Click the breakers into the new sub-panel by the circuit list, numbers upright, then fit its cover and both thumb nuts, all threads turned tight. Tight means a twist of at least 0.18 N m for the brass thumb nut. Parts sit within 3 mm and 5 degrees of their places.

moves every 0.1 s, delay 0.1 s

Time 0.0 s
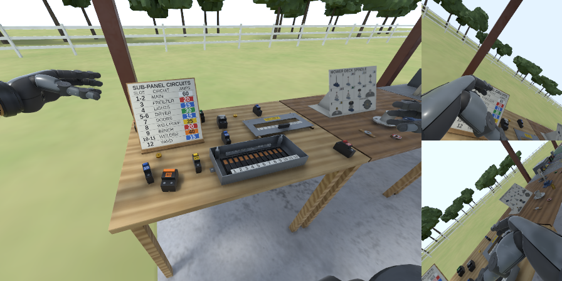C538 R609542325425522562565504576096t517487622i529606624m506607625r482607621e606600225 L428532347585527545546504411096t517513622i529394624m506393625r482393621e378578238

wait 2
Rr501490501
Rr504458495
Rr505437468
Rr504448448
Rr501476454
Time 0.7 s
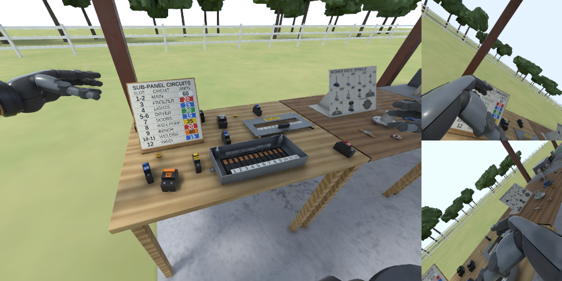C538 R609542325425522562565504576096t517487622i529606624m506607625r487552604e606600225 L428532347585527545546504411096t517513622i529394624m506393625r482393621e378578238

Rr500496476
Rr500500492
hold
hold
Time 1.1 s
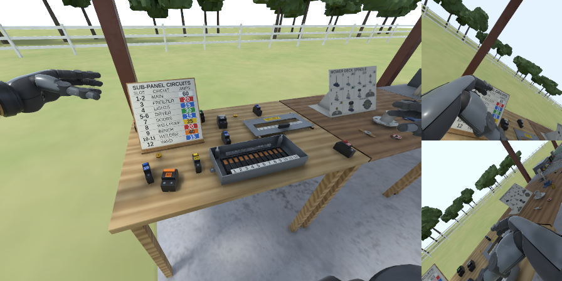C538 R609542325425522562565504576096t517487622i529606624m506607625r487540568e606600225 L428532347585527545546504411096t517513622i529394624m506393625r482393621e378577238

R499499501500500501500
R497497503500500503500
R495495505501499505500
R493493506501499507500
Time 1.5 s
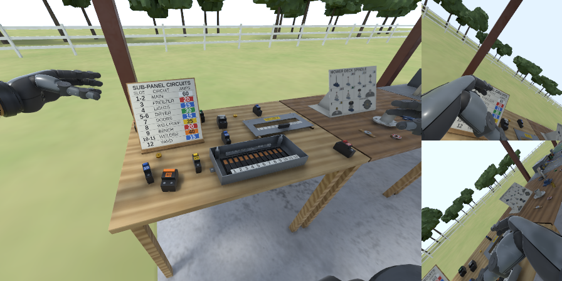C538 R608541327424519562564506577096t517487622i529606624m506607625r487540567e606600226 L428532347585527545546504411096t517513622i529394624m506393625r482393621e378578238

R491491508501499509500e504497502
R489489509501498512500e505495503
R488488510500498514500e505496505
R486487512500497516500e505496507
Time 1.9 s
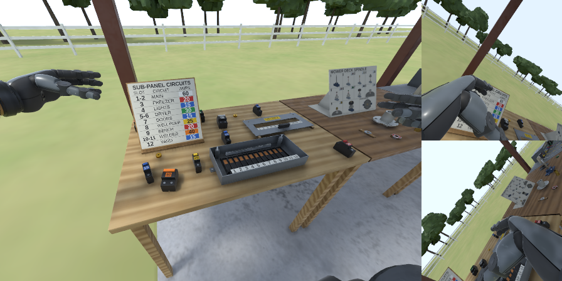C538 R604536330420505560560516578096t517487622i529606623m506607625r487540567e608598228 L428532347585527545546504411096t517513622i529394624m506393625r482393621e378577238

R484486513500497518500e505495508
R482484514499496520500e506495509
R481483514498496522500e507494509
R480483515498495524500e507493510
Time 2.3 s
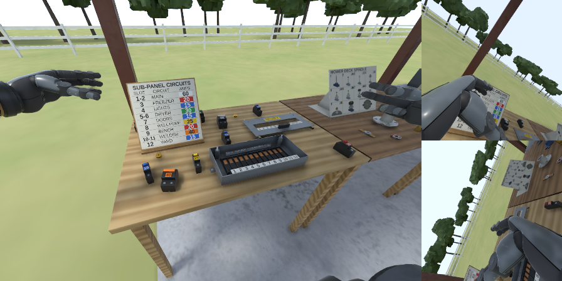C538 R597530336419485556550531581096t517487622i529606623m506607625r487540567e610597230 L428533347585527545546504411096t517513622i529394624m506393625r482393621e378578238

R479483515497494526500e507493510
R478483515495493527500e508492511
R477485516493492529500e508491512
R476486516492491531500e507492513
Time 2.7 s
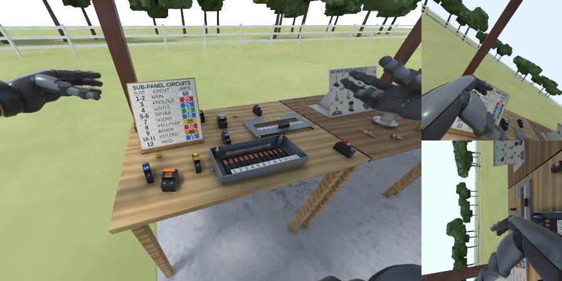C538 R588521342425457551526551582096t517487622i529606623m506607625r487540567e614594235 L428532347585527545546504411096t517513622i529394624m506393625r482393621e378578238

R476487516490490533500e507490513
R475489516488490534500e508489513
R475492517486489535500
R475495517484488536500
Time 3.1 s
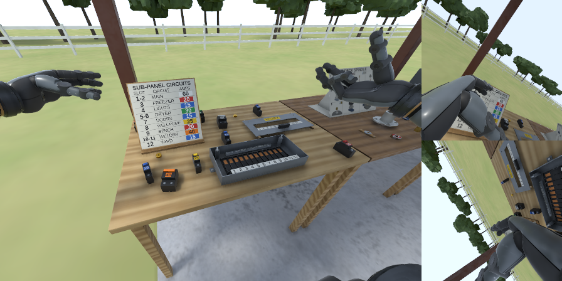C538 R577514351450430551478567571096t517487622i529606623m506607625r487540567e618588243 L428532347585527545546504411096t517513622i529394624m506393625r482393621e378577238

R474499518481487537500
R473503517479487537500e506486514
R473506517478487538500e505486515
R473509517477487538500e505485515
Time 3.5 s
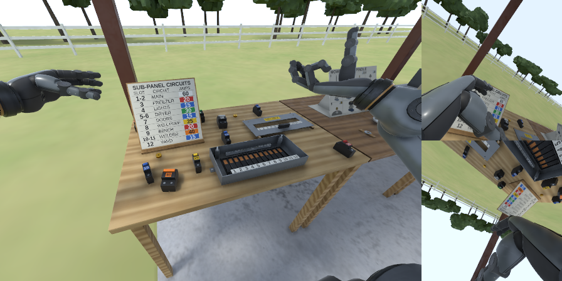C538 R566515359481427566430557543096t517487622i529606623m506607625r487540567e621582249 L428533347585527545546504411096t517513622i529394624m506393625r482393621e378578238

R473514517475487538500e505484515
R473518516473488538500e504484515
R473521515472488539500
R473524513472489539500
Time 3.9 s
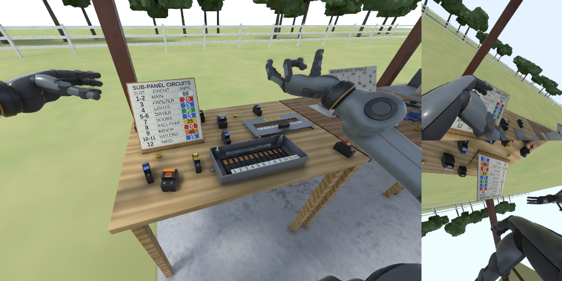C538 R555523367503453588402517512096t517487622i529606623m506607625r487540567e622575256 L428533347585527545546504411096t517513622i529394624m506393625r482393621e378578238

R473527512471490538500
R475529511471492538500e502479514
R477531509471494538500e501478514
R479532508471495538500e501480512
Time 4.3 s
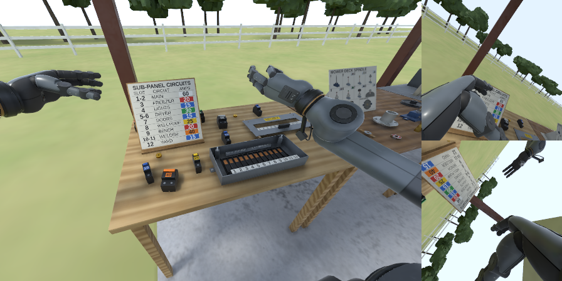C538 R546535372507491599405469504096t517487622i529606623m506607625r487540567e623569260 L428533347585527545546504411096t517513622i529394624m506393625r482393621e378578238

R482531507471497539500e500482512
R487528507473500542500e499486512
R496516509479505543500e496499515
R505495511489509535500e493518517
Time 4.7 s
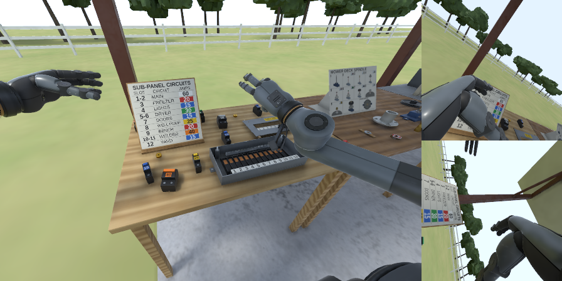C538 R539549375497533594439425524096t517487622i529606623m506607625r487540567e623562266 L428532347585527545546504411096t517513622i529394624m506393625r482393621e378577238

R508480511498510523500e490530519
R504476508501508514500e485535522
R497479506500506511500e481535525
R489482505499504509500e478532529
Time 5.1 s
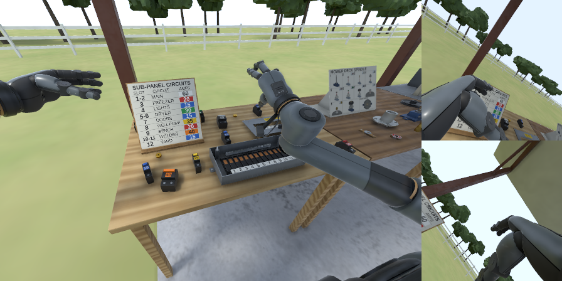C538 R541542379497537593471411534096t517487622i529606623m506607625r487540567e619573274 L428532347585527545546504411096t517513622i529394624m506393625r482393621e378578238

R482486504497502508500e475526531
R476491503494499508500e474520531
R470499503491497508500e473513531
R465510504486495508500e475506530
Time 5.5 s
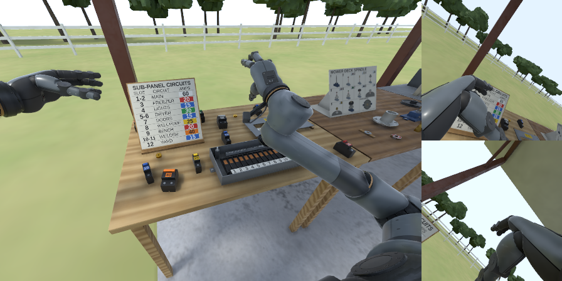C538 R530538381491544589484411543096t517487622i529606623m506607625r487540567e606585290 L428533347585527545546504411096t517513622i529394624m506393625r482393621e378577238

R461520504481494508500e477499528
R460527502477494507500e479494526
R460530498476495505500e481490525
R462530493478496502500e483489522
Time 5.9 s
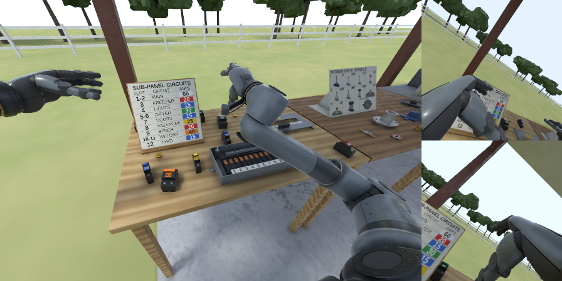C538 R515548382480565573488425565096t517487622i529606623m506607625r487540567e598585299 L428533347585527545546504411096t517513622i529394624m506393625r482393621e378578238

R466528489479496499500e484488520
R470525487481496498500e485488517
R473523486483496497500e486488515
R477521486485497495500e487488514
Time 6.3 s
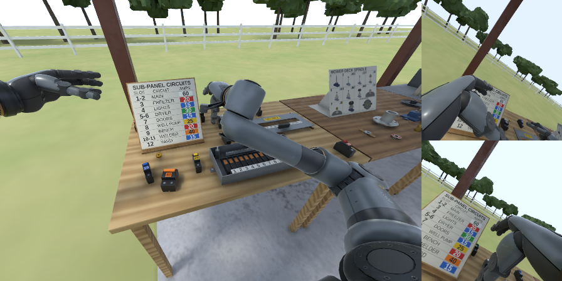C538 R500560376478584549484447583096t517487622i529606623m506607625r487540567e591580308 L428532347585527545546504411096t517513622i529394624m506393625r482393621e378578238

R481519486486498495500e488489512
R485515486488498495500e489490510
R488512487491498495500e491491508
R491510489493499496500e494493506
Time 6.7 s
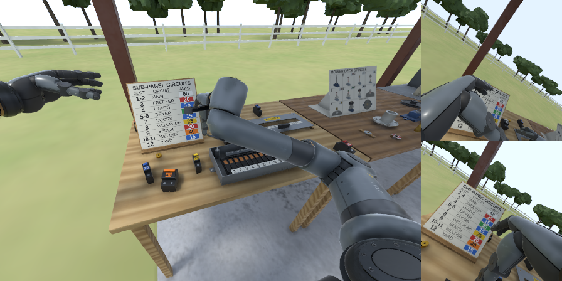C538 R492569369484594530477467591096t517487622i529606623m506607625r487540567e585574314 L428533347585527545546504411096t517513622i529394624m506393625r482393621e378578238

R494509491494499496500e494494505
R496506493495499497500e495495504
R497503496
R499501498499500499500
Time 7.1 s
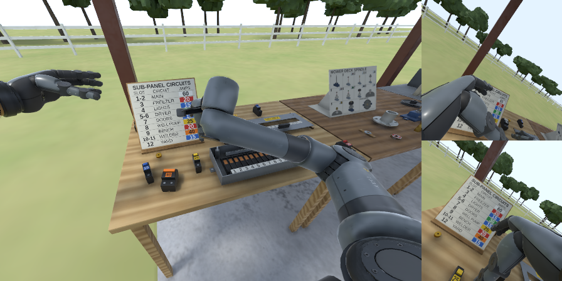C538 R490572366488596523475474593096t517487622i529606623m506607625r487540567e583572316 L428532347585527545546504411096t517513622i529394624m506393625r482393621e378577238

hold
R500500500
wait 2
R500507501496500498500t500505502i499495501m500494500
R499515501492500496500t500511502i499489501m500489500
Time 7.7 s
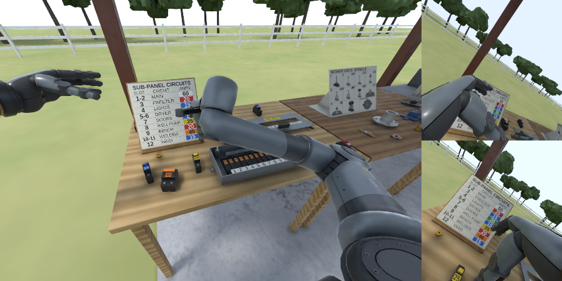C538 R490572366489597522474475593096t517487622i529606624m506607625r487540567e582572317 L428532347585527545546504411096t517513622i529394624m506393625r482393621e378577238

R499523502489500495500t500511502i499489501m500488500
R499530502487500494500t500511500i499489500m500488500
R499535501489500494500t500503500i500495500m500495500
R499536501492500496500t500503500i500496500m500495500
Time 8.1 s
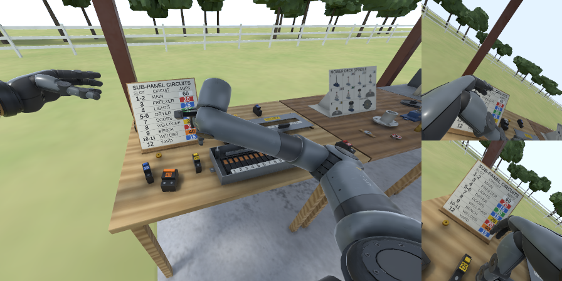C538 R489582366495600508473492596078t517499624i528593625m506594625r487540567e579573317 L428532347585527545546504411096t517513622i529394624m506393625r482393621e378577238

R500530501496500498500t500504500
R500520500t500518500i499492500m500491499r500500498
R500510499t500502500i500499500m500499500r500500499
R500503500500500500500i500501500
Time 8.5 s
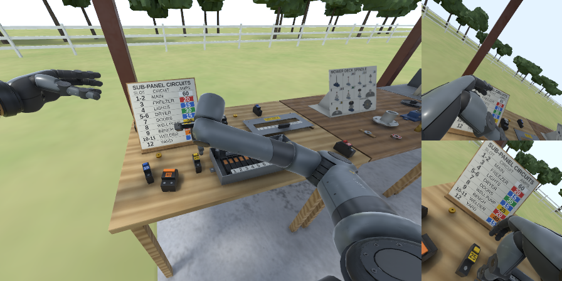C538 R489595366499600500473500596059t517510624i527586625m506586624r487540566e579578316 L428532347585527545546504411096t517513622i529394624m506393625r482393621e378577238

Rr500500501
Rm500502500
R500500499t500501500i500498500m500497500
R498504499t500503500i500496500m500495500
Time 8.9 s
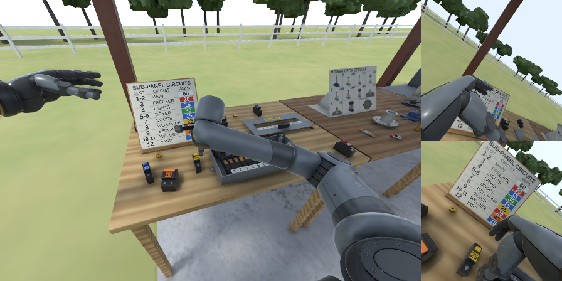C538 R489595366500600500473500596068t517504624i527589625m506589625r487540567e579578316 L428532347585527545546504411096t517513622i529394624m506393625r482393621e378577238

R495510499e498501500
R493517499t500503500i500496500m500495500e499504499
R493521498t500503500i500496500m500495500
R495523498t500503500i500496500m500495500
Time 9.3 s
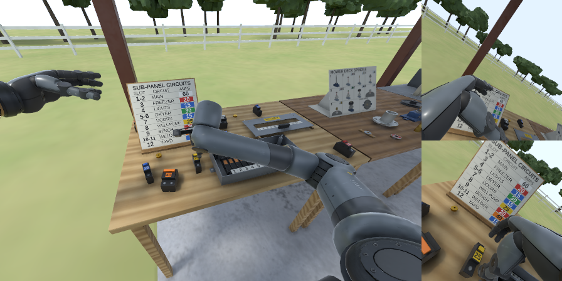C538 R487601366500600500473500596059t517508624i527584625m506583625r487540567e578580316 L428533347585527545546504411096t517513622i529394624m506393625r482393621e378578238

R497519500t500503500i500495500m500495500
R499515500t500503500i500495500m500495500
R500510500t500503500i500495500m500495500
R500506499t500504500i500495500m500495500
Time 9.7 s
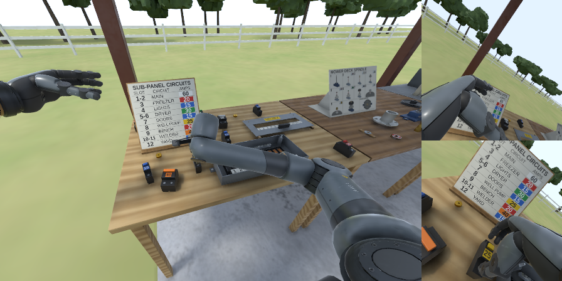C538 R486609365500600500473500596050t517511624i526578625m506576625r487540567e578583315 L428532347585527545546504411096t517513622i529394624m506393625r482393621e378578238

R500503500t500504500i500495500m500495500
Rt500504500i499494500m500500499
Rt499505500i499494500m500502500
Rt499505500i499494500m500502500
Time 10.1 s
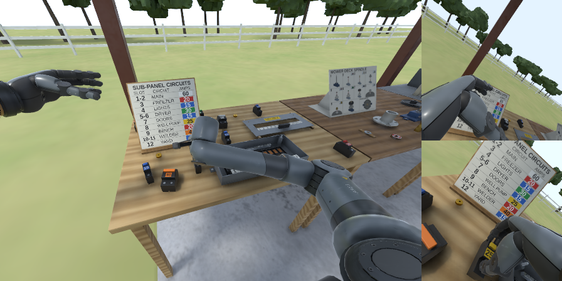C538 R486610365500600500473500596040t517515624i526572625m506573624r487540567e578583314 L428532347585527545546504411096t517513622i529394624m506393625r482393621e378578238

Rt500501500i500499500
Rt501512498i500494498m500494499r500500499
Rt503524494i499488496m500489497r500500497
R500499500t504533490i499483495m500485495
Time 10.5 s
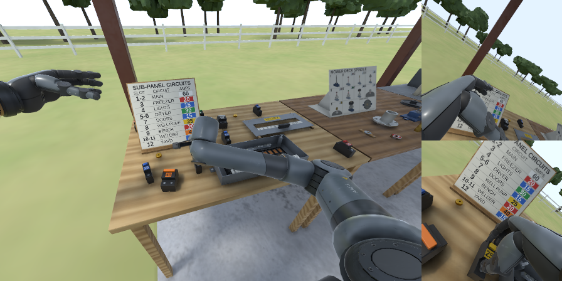C538 R486610365500600500473500596038t516517624i526570625m506573624r487540567e578583314 L428532347585527545546504411096t517513622i529394624m506393625r482393621e378578238

Ri499482495r500500497
Rt503532490i498480494m500485495r500500497
Rr500500497
R500498499r500500497
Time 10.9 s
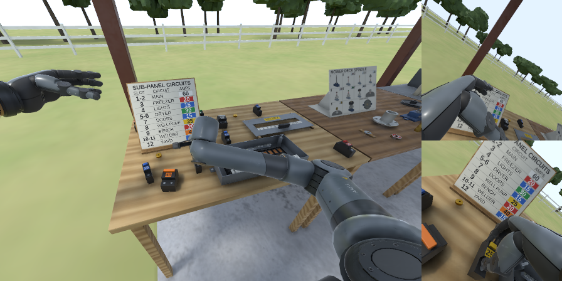C538 R486610365500600500473500596034t516520623i526570625m506571624r487540562e578583314 L428532347585527545546504411096t517513622i529394624m506393625r482393621e378577238

R500497499
R500490500t505532490r500501497
R500482500
R500472500
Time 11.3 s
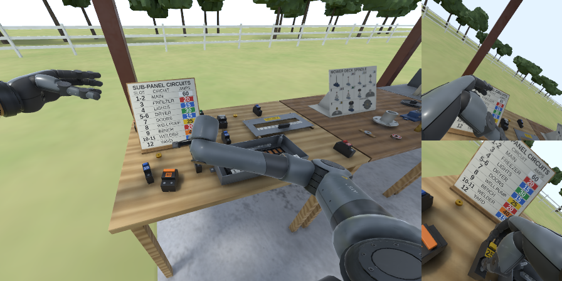C538 R486608365500600500473500596034t516520623i526570625m506571624r487540559e578582315 L428532347585527545546504411096t517513622i529394624m506393625r482393621e378577238

R501464500m500486495r500501498
R502461500
R505463500e498482507
R514470502
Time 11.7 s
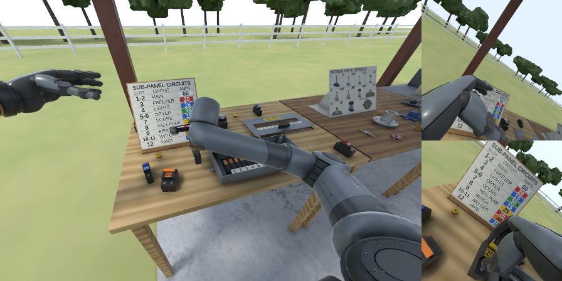C538 R486594365499600500473500596034t517520624i526570625m506570624r487542557e576577317 L428532347585527545546504411096t517513622i529394624m506393625r482393621e378578238

R525478503
R538488505
R546496507
R550500508
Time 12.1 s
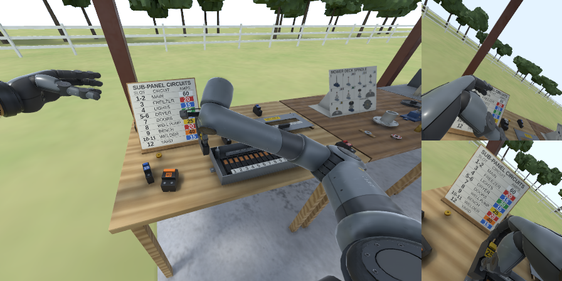C538 R497584367500600500473500596034t517520624i526570625m506570624r487542556e583573316 L428533347585527545546504411096t517513622i529394624m506393625r482393621e379578238

R551500508
R550499507
R550499507e533490472
R550501508e531487471
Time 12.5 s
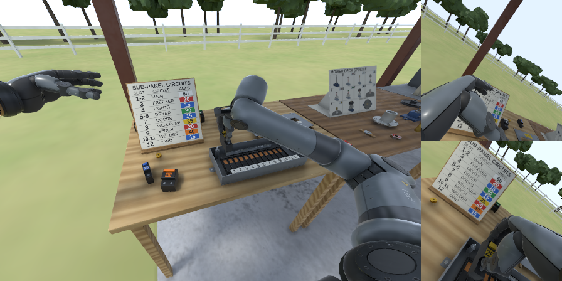C538 R521584370499600500473500596034t517520624i526570625m506570624r487542556e603570302 L428532347585527545546504411096t517513622i529394624m506393625r482393621e378578238

R550502508e528488470
R550503508500500499500e523493471
R549504507e519494473
R547506507
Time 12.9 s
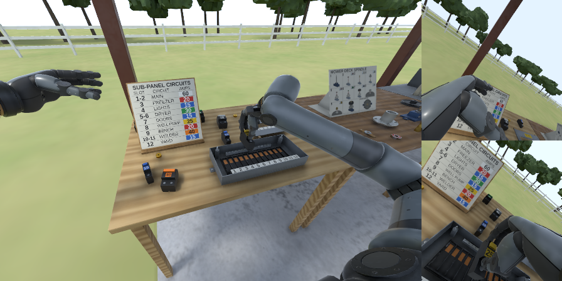C538 R543586374500600500473500596034t517520624i526570625m506570624r487542556e613566289 L428533347585527545546504411096t517513622i529394624m506393625r482393621e378578238

R544507507
R534506505
R523504503
R511501502
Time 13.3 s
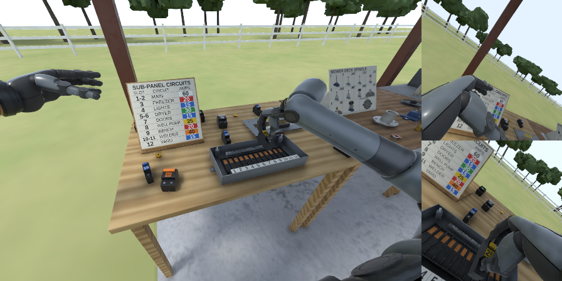C538 R559588376500600500473500596034t517520624i526570625m506570624r487542556e617567282 L428532347585527545546504411096t517513622i529394624m506393625r482393621e378577238

R503500501
hold
hold
R500505502500501500500
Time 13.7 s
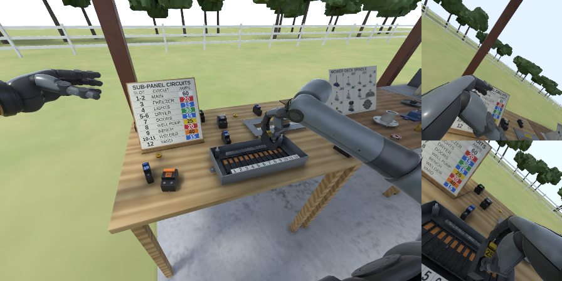C538 R562588377500600500473500596034t517520624i526570625m506570624r487542556e617567281 L428532347585527545546504411096t517513622i529394624m506393625r482393621e378577238

R500512505
R499520504
R499526501501500500500
R500528500
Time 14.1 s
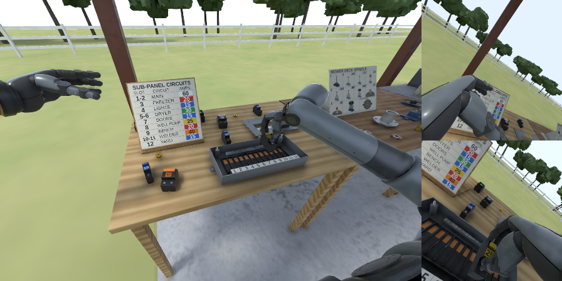C538 R561595378500600500474500597034t517520624i526570625m506570624r487542556e617570281 L428532347585527545546504411096t517513622i529394623m506393625r482393621e378577238

R500526499
R500521500
R500516500
R500511500
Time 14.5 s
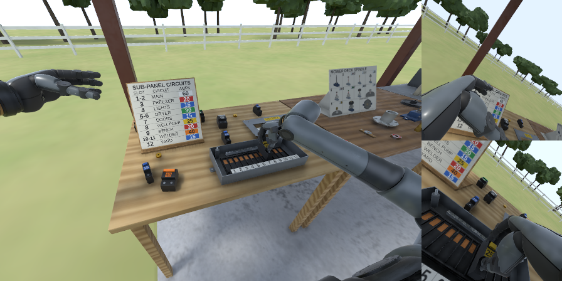C538 R561605378500600501474499596034t517520624i526570625m506570624r487542556e616573279 L428532347585527545546504411096t517513622i529394624m506393625r482393621e378577238

R500509499
R500511500
R501512500
R501515500
